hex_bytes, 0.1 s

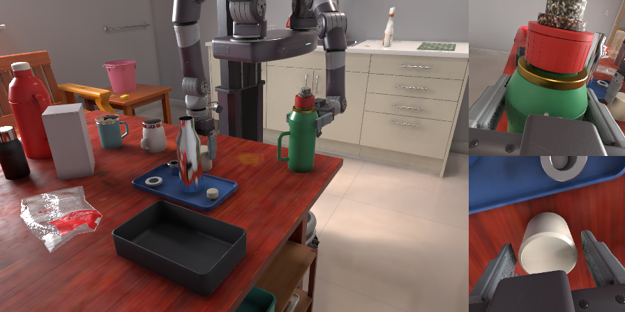R -125 455 1040, 0 100 0, -82 0 57, 86. L 206 346 1018, -65 0 -76, -76 0 65, 90. Base. Camera 1252, -1 41 91, 100 3 0

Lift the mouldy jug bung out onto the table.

7F57D373E80080080075A80080080080080080028D800800800
